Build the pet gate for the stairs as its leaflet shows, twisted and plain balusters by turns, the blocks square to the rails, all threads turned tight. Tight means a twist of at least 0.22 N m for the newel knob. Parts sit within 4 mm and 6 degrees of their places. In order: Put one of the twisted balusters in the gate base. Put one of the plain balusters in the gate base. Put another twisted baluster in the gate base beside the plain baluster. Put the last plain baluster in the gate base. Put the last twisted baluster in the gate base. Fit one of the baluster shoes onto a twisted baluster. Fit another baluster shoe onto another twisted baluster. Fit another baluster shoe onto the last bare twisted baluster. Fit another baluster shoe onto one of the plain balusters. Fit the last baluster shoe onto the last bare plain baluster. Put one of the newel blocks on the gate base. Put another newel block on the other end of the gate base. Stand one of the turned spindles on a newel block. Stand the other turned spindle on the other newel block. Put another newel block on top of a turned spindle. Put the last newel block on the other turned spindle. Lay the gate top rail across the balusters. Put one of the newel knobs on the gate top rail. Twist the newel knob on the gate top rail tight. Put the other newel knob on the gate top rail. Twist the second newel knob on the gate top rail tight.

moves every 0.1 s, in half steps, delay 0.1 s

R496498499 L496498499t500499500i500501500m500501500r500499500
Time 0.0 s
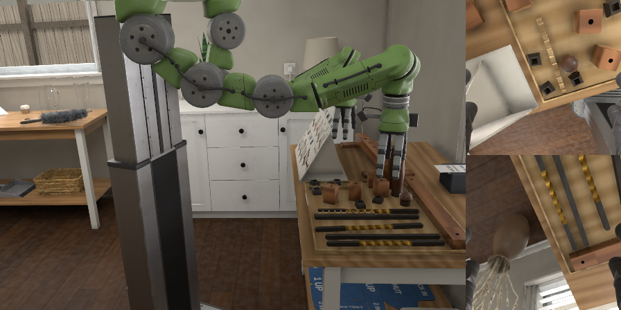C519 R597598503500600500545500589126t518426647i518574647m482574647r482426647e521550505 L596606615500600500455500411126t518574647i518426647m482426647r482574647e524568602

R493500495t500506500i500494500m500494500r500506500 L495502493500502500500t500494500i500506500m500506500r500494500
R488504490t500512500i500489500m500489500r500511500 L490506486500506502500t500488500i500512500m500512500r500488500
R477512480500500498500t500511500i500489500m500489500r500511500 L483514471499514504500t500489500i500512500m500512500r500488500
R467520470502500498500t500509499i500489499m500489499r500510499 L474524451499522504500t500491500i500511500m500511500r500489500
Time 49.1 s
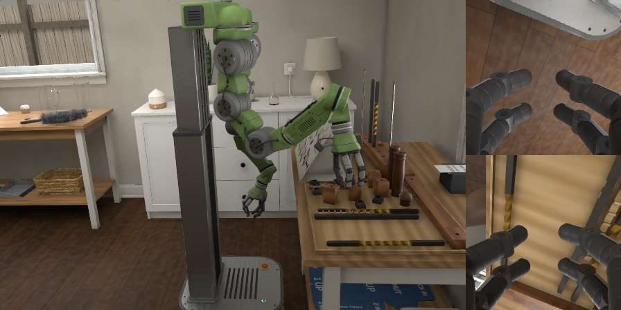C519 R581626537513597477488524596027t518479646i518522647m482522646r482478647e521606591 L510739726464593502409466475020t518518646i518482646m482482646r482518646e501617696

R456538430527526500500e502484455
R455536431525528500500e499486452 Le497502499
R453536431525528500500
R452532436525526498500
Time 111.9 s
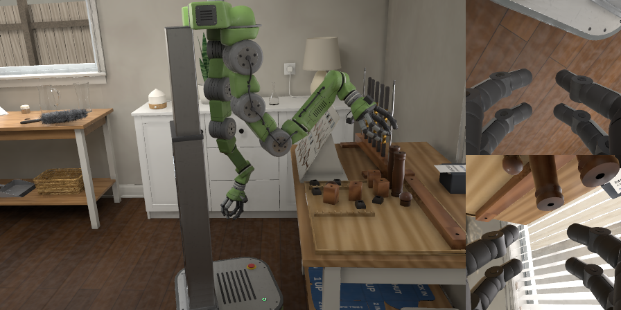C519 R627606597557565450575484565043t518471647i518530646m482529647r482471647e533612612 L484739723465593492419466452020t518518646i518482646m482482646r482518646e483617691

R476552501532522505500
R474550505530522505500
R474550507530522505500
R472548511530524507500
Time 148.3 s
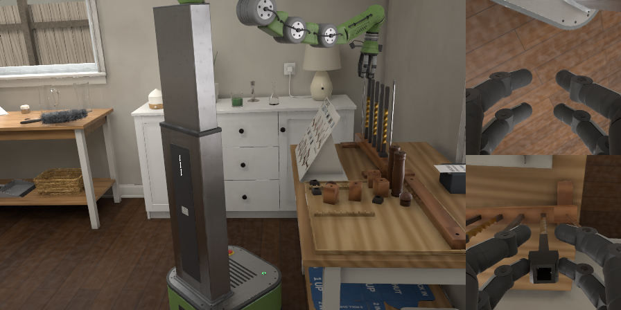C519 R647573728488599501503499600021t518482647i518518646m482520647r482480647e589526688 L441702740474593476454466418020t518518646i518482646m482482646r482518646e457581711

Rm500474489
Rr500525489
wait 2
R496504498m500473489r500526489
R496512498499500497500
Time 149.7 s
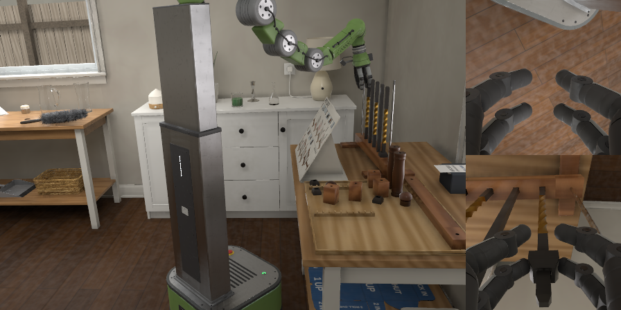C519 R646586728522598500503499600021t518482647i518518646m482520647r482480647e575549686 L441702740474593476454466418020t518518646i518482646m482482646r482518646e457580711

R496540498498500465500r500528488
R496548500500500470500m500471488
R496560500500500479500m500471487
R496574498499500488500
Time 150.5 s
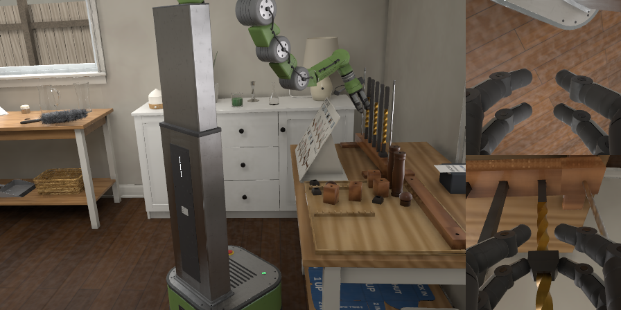C519 R646614728544590499504500600021t518482647i518518646m482520647r482480647e559566680 L441702740474593476454466418020t518518646i518482646m482482646r482518646e457581711

R496596498501498507500
R496594498503500504500
R497588496m500470486r500530487
R497578496
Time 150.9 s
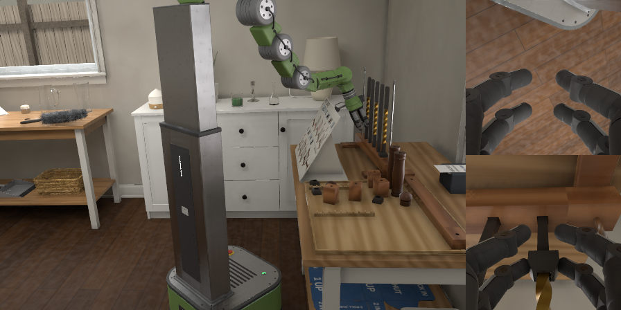C519 R646634728540592499503500600021t518482647i518518646m482520647r482480647e561565681 L441702740474593476454466418020t518518646i518482646m482482646r482518646e457581711

R496560498
R498540499
R498522499m500469486r500530486
R499510497
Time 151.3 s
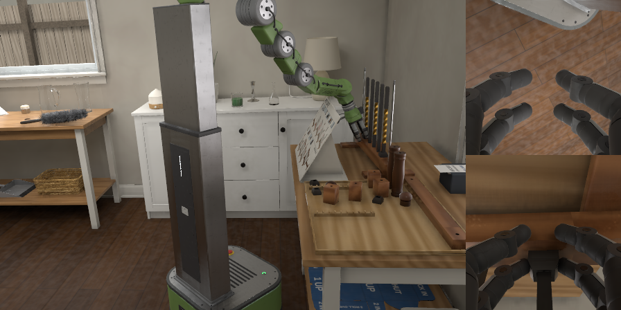C519 R646646728540592499503499600021t518482647i518518646m482520647r482480647e564562683 L441702740474593476454466418020t518518646i518482646m482482646r482518646e457581711

Rr500531486
hold
hold
Rm500469485
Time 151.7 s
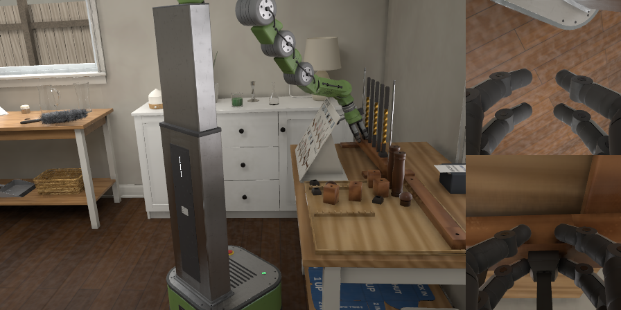C519 R646647728540591500503499600021t518482647i518518646m482520647r482480647e564562683 L441702740474593476454466418020t518518646i518482646m482482646r482518646e457581711

Rt500494500i500506500m500474487r500526488
Rt500491500i500509500m500478488r500522489
Rm500479489r500520489
Rm500480490r500519490
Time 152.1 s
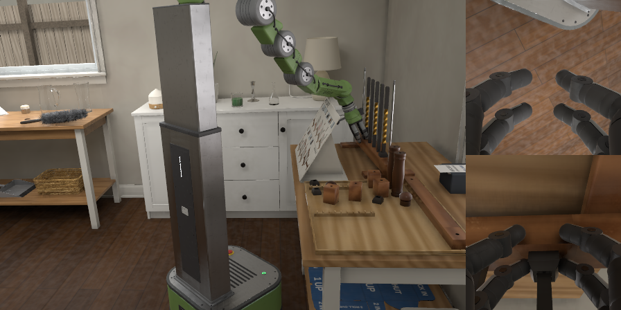C519 R646647728540592499503499600033t518475647i518524646m482520646r482480646e564562683 L441702740474593476454466418020t518518646i518482646m482482646r482518646e457581711

Rm500481491r500518492
Rm500483492r500517493
R496494500m500484493r500515494
R491488500m500485494r500514494
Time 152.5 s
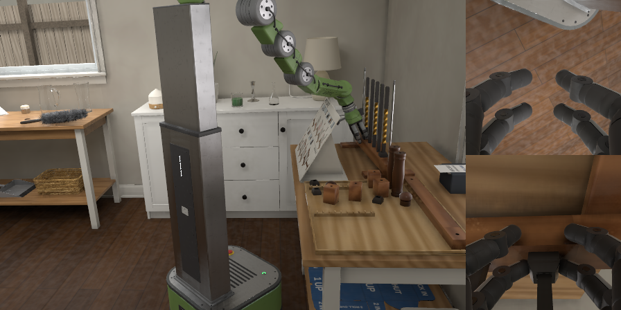C519 R646647728540592499503499600038t518473647i518527646m482520644r482480645e564562683 L441702740474593476454466418020t518518646i518482646m482482646r482518646e457581711

R484478501m500486495r500513495
R473466499m500487495r500512495
R463458494499500502500m500489496r500511496
R463454485500500504500m500505502r500495502
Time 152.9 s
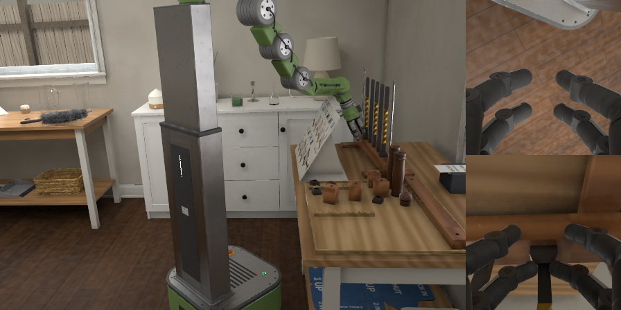C519 R642642728540592499503499600038t518473647i518527646m482510641r482489641e560566681 L442702740474593476454466418020t518518646i518482646m482482646r482518646e457581711

R470462466500500509500m500515506r500486505
R480478444502500514500m500516505r500485505
R487494421500496518500m500511503r500490503
R490506402497488519500
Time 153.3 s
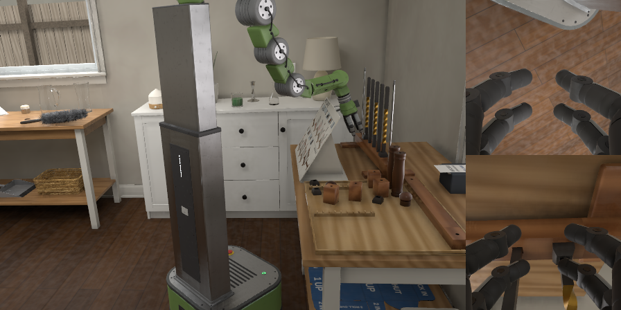C519 R636636719533595500503499600038t518473647i518527646m482523646r482477646e554571674 L441703740474593476454466418020t518518646i518482646m482482646r482518646e457581711

R491510393496482516500r500497501
R487512391493480512500
R485508391493478510500r500499500
R484504392493476510500
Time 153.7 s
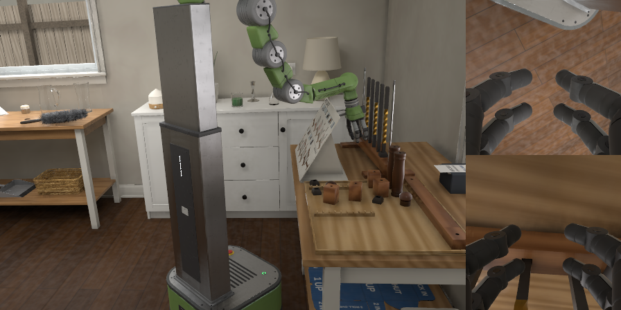C519 R634638697522598501489502599038t518473647i518527646m482527646r482473647e551575664 L441702740474593476454466418020t518518646i518482646m482482646r482518646e457581711

R488494394495478509500
R490486395496480507500
R494474395497482505500
R497462399498486504500
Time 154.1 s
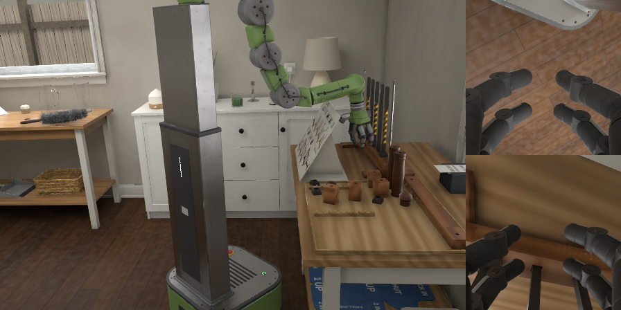C519 R631637674516599502473503596038t518473647i518527646m482527646r482473647e547578655 L441702740474593476454466418020t518518646i518482646m482482646r482518646e457581711

R500450405
R502442411499498497500
R503432416501500494500
R501424421500504491500
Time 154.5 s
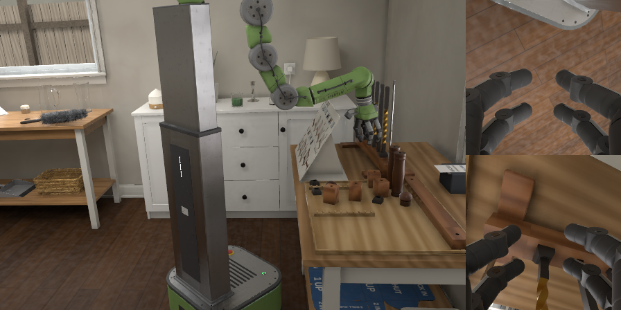C519 R632626654517599503469502595038t518473647i518527646m482527646r482473647e545578650 L441702740474593476454466418020t518518646i518482646m482482646r482518646e457581711

R498418427501510489500
R493414431500514487500
R487418434500518487500e494502486
R477424436499522488500e490502485
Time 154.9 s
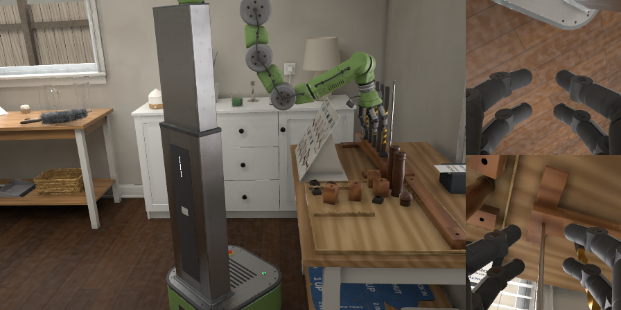C519 R631609639526597503476504597038t518473647i518527646m482527646r482473647e544577646 L441702740474593476454466418020t518518646i518482646m482482646r482518646e457581711

R467448433499522493500e484502487
R462478430498522499500e481502488
R458516433496520507500e481504490
R458548437494514515500e484504496
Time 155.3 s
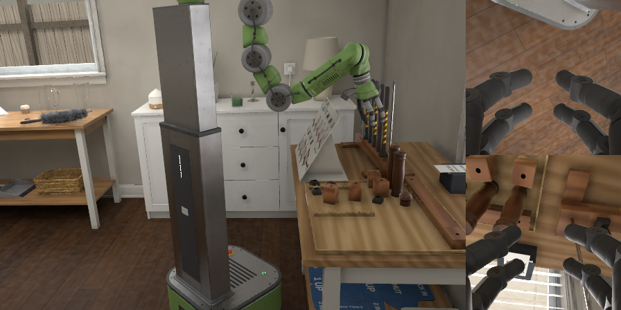C519 R624601624530595498492505600038t518473647i518527646m482527646r482473647e541578643 L441702740474593476454466418020t518518646i518482646m482482646r482518646e457581711

R459572445493508521500e488506498
R460586452493504526500e492506498
R460582461494502524500e495506497
R461574471495500522500
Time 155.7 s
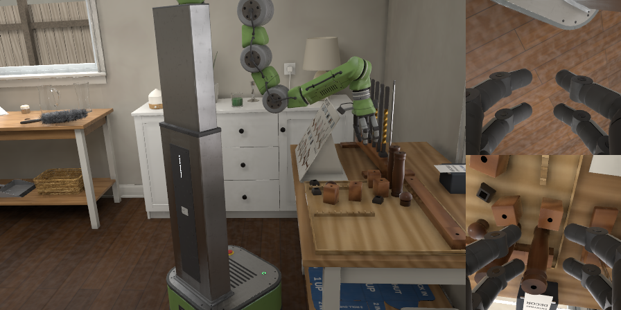C519 R615617613514599493496508600038t518473647i518527646m482527646r482473647e538579642 L441702740474593476454466418020t518518646i518482646m482482646r482518646e457581711

R466556478496500516500
R476536485496500512500
R485518494499500506500
hold
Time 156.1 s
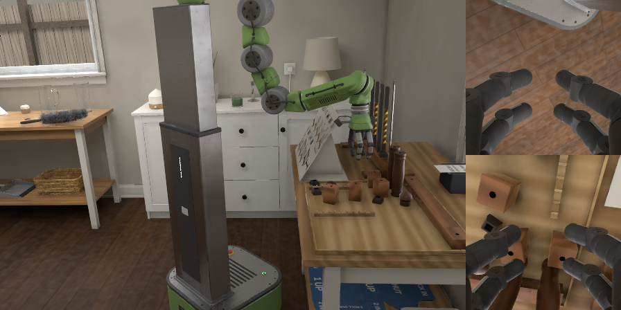C519 R609627608503600491495509599038t518473647i518527646m482527646r482473647e537580642 L441702739474593476454466418020t518518646i518482646m482482646r482518646e457581710

hold
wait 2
R500500500
R501500503
hold
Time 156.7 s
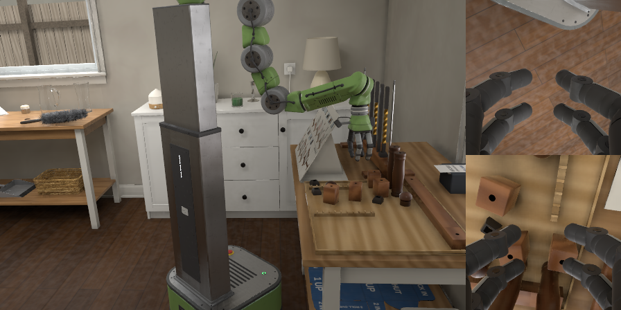C519 R609628608502600491495509599038t518473647i518527646m482527646r482473647e537580642 L441702740474593476454466418020t518518646i518482646m482482646r482518646e457581711

hold
hold
B499502495
B498508482
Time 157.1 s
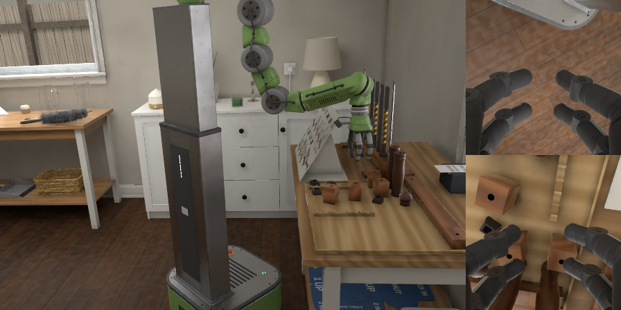C519 R609628609502600491495509599038t518473647i518527646m482527646r482473647e537580642 L441702740474593476454466418020t518518646i518482646m482482646r482518646e457581711

B496517464
R495496502 B495526448
B494530440
B494531439
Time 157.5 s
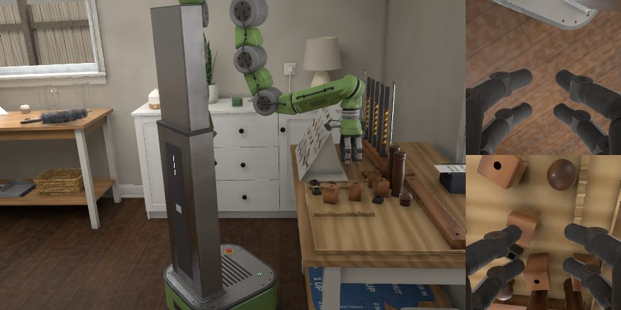C519 R595628598501600491507509599038t518473647i518527646m482527646r482473647e528580640 L443702748471593479445466424020t518518646i518482646m482482646r482518646e455581716

B495527445
B496521457
B498511476
hold
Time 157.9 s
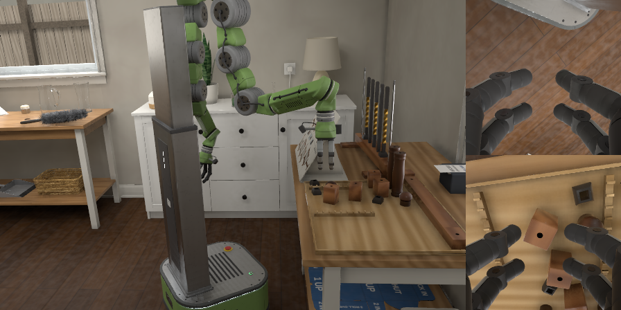C519 R573627589500600490521509597038t518473647i518527646m482527646r482473647e514580639 L446703759469594483434466433020t518518646i518482646m482482646r482518646e453581726

hold
hold
hold
hold
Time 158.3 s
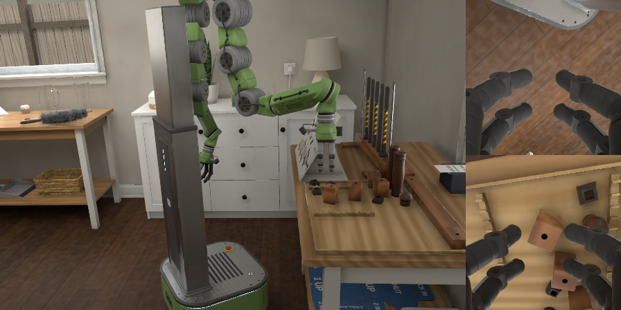C519 R574628587500600491522509597038t518473647i518527646m482527646r482473647e513580639 L447702758468593484434466433020t518518646i518482646m482482646r482518646e454581727

hold
hold
hold
hold
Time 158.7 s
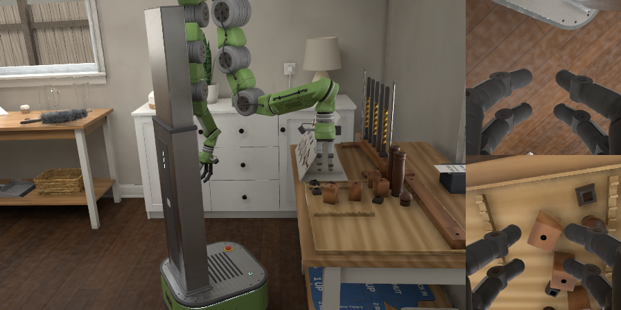C519 R573628588500600491521509597038t518473647i518527646m482527646r482473647e513580639 L446702759469593483434466433020t518518646i518482646m482482646r482518646e454581727

R496506507500498500500
R492512519502494502500
R484524535503490505500
R479534549505486505500
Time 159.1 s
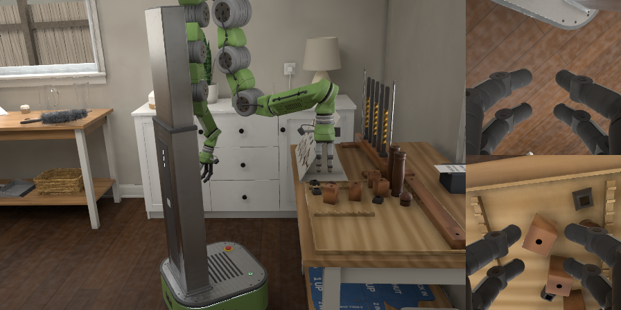C519 R573630591499600491519509598038t518473647i518527646m482527646r482473647e512580640 L447702759468593484434466433020t518518646i518482646m482482646r482518646e454581727

R474546562507480506500
R473552568507478506500
R476552564509480504500
R480544553509482504500
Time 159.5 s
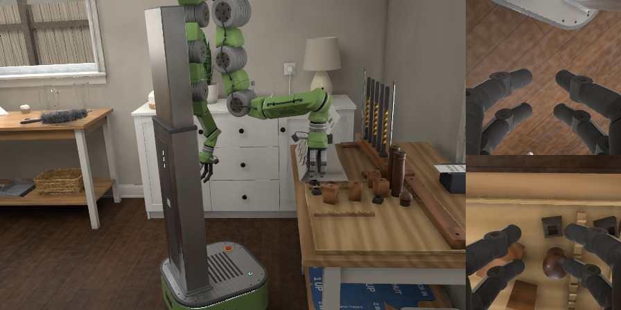C519 R567640604495600496504505600038t518473647i518527646m482527646r482473647e505582645 L447702759468593483434466433020t518518646i518482646m482482646r482518646e454581727

R486532536507486504500
R491520523503492503500
R495510511
R497504503
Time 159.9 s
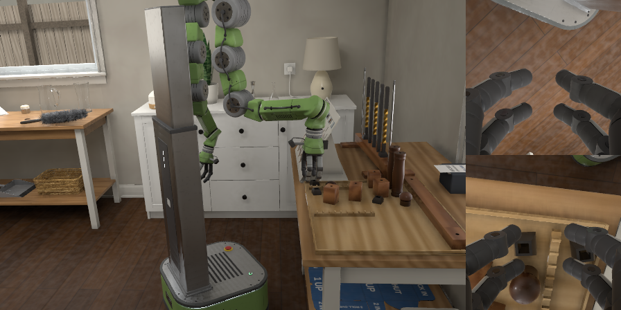C519 R565646611493600499496500600038t518473647i518527646m482527646r482473647e501582648 L447702759468593483434466433020t518518646i518482646m482482646r482518646e454581727

R498500500
hold
hold
R498504500
R498512500502500500500
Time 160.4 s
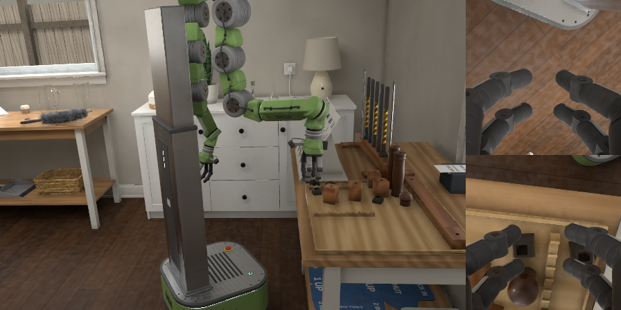C519 R565647611493600499496500600038t518473647i518527646m482527646r482473647e501582648 L447702759468593483434466433020t518518646i518482646m482482646r482518646e454581727

R500520500
R500524500
R498524502
R498518500
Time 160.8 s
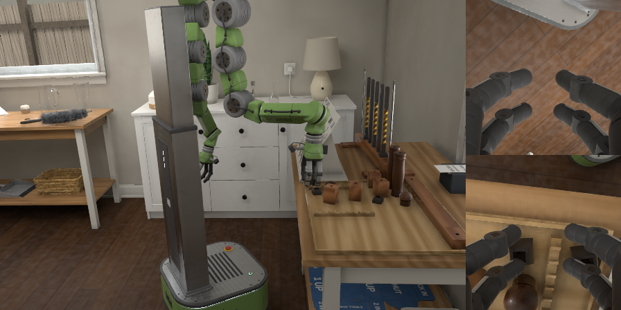C519 R565651611493600500496499600038t518473647i518527646m482527646r482473647e502582648 L447702759468593483434466433020t518518646i518482646m482482646r482518646e454581727

R498510498
R497504493
R495502487
R492500482
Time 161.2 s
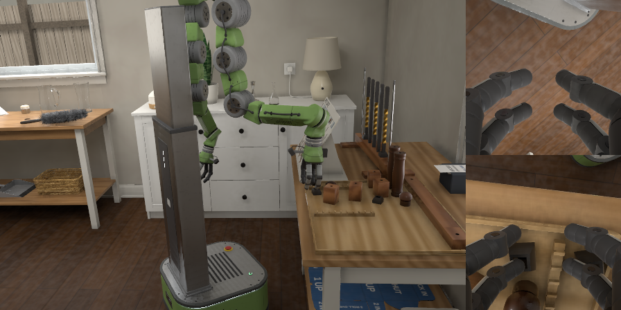C519 R564654610493600500496499600038t518473647i518527646m482527646r482473646e502583647 L447702759468593483434466433020t518518646i518482646m482482646r482518646e454581727

R490500479
R489500477
R489500477
R489500477
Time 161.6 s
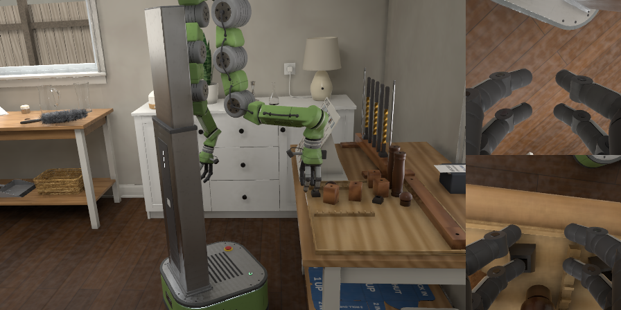C519 R562654605493600500496499600038t518473647i518527646m482527646r482473646e503583647 L447702759468593483434466433020t518518646i518482646m482482646r482518646e454581727

R491498477
R491498476r500499501
R491498477r500499500
R492498480
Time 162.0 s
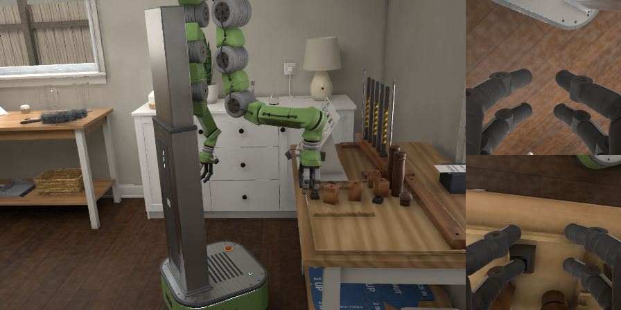C519 R560654600493600500496499600038t518473647i518527646m482527646r482473647e503582646 L447702759468593483434466433020t518518646i518482646m482482646r482518646e454581727

R493496484
R494492489
R495488493
R497486495
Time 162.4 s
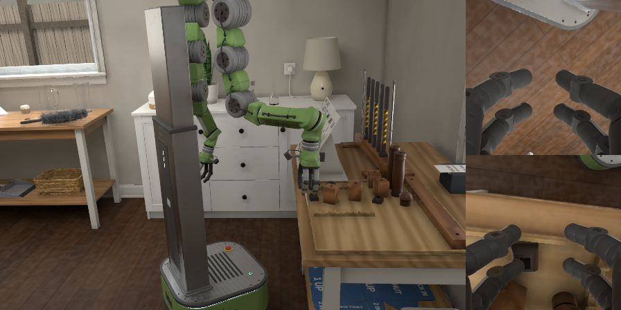C519 R559653597493600500496499600038t518473647i518527646m482527646r482473646e504582645 L447702759468593483434466433020t518518646i518482646m482482646r482518646e454581727

R498488489
R498490481
R497498477
R497506477
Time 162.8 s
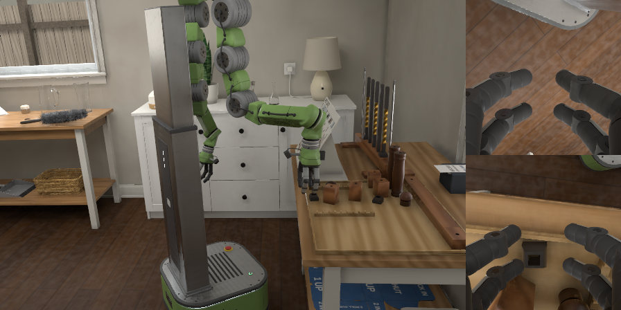C519 R559650594493600500496499600038t518473647i518527646m482527646r482472646e505582644 L446702759469593483434466433020t518518646i518482646m482482646r482518646e454581727

R498516483
R500522490
R499524496
R500522500
